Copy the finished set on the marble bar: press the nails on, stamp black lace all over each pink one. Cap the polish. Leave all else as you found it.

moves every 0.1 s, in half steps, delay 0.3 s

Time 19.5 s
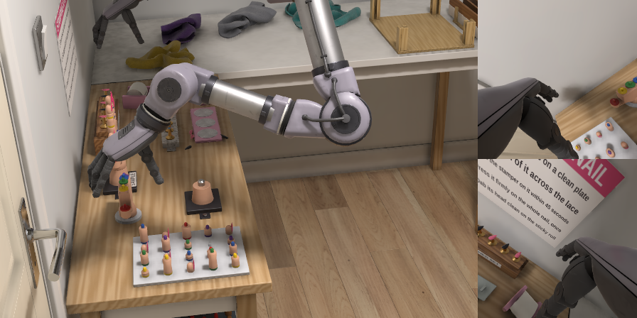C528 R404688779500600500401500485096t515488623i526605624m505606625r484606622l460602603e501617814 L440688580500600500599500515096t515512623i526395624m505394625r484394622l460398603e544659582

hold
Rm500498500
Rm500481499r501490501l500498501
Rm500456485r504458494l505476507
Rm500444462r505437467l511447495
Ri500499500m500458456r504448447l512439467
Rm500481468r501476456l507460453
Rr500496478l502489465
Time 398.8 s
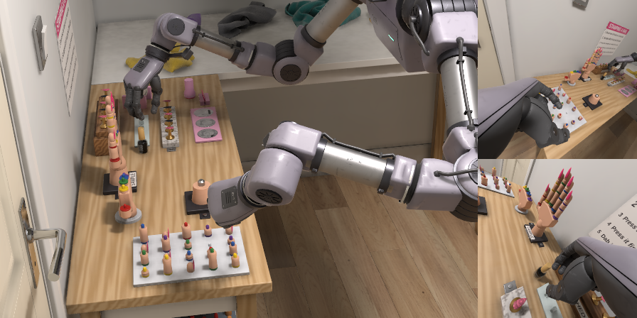C528 R429711710498600498432497427029t515524625i522569626m505568625r489540566l473537560e521687726 L494691564518569570598484490023t515480625i523427625m505457574r489460566l473462559e592665528

hold
hold
R500500500
hold
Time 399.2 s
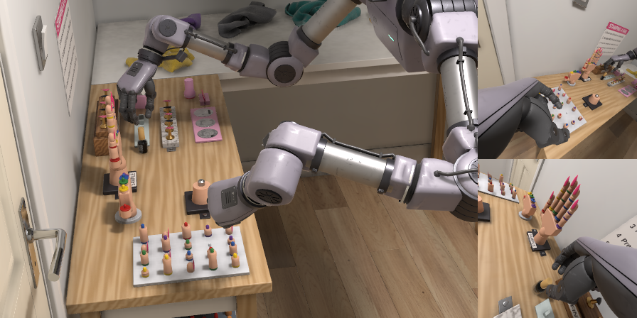C528 R427711704499600498436498423029t515524625i522569626m505568625r489540566l473537560e518686721 L494691564518569570598484490023t515480625i523427625m505457574r489460566l473462559e592665528

hold
R496518498500490500500
R492538498500482500500
R493544500499486503500
R497542499
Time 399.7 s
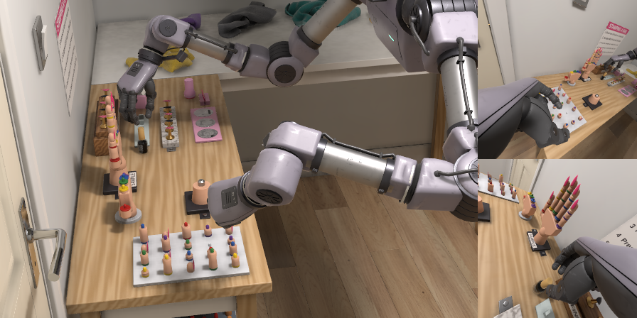C528 R427711704499600498436498423029t515524625i522569626m505568625r489540566l473537560e518686721 L494691564518569570598484490023t515480625i523427625m505457574r489460566l473462559e592665528

R502528499500500500500
hold
R498500501
Rt500503500i500497500m500498500
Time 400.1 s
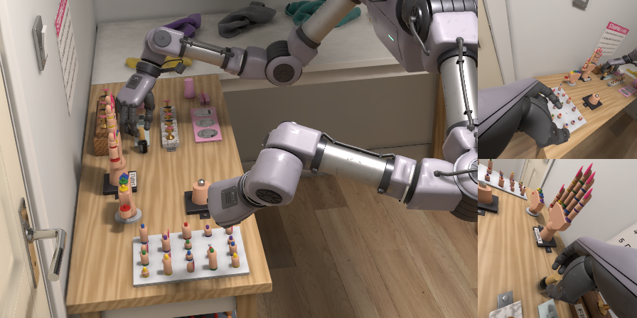C528 R426720703498600497443497418029t515524625i522569626m505568625r489540566l473537560e518685721 L494691564518569570598484490023t515480625i523427625m505457574r489460566l473462559e592665528

Rt500506500i499494500m500495500
Rt500506500i499494500m500495500
Rt500506500i499494500m500494500
Rt500505500i499494500m500494500
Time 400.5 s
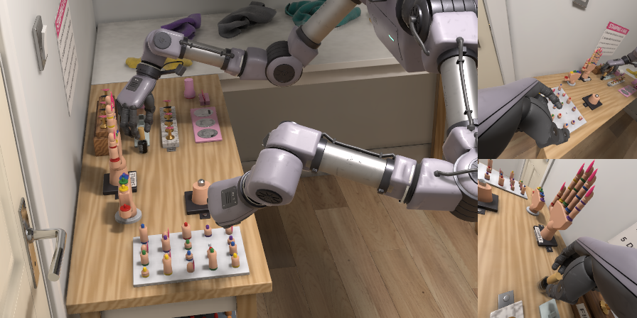C528 R426721703498600498443497418027t515526625i522567626m505567626r489540566l473537560e518685721 L494691564518569570598484490023t515480625i523427625m505457574r489460566l473462559e592665528

Rt500505500i499494500m500494500
Rt500505500i499493500m500494500
Rt500500499i500498499m500494499
Rt500506498i500496498m500498498
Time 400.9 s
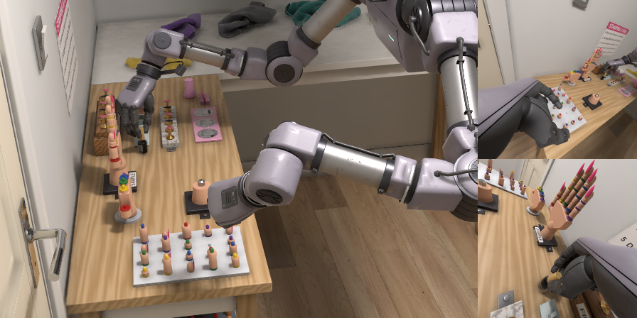C528 R426721703498600498442497418012t515533625i522560626m505560626r489540566l473537560e518685721 L494691564518569570598484490023t515480625i523427625m505457574r489460566l473462559e592665528

R500500500t501516495i499492497m500495497r500501498l500500498
Rt502525491i499489496m500492496r500500497
Rt502520494i499490497m500493497l500500497
Rt503518494m500492496r500500497
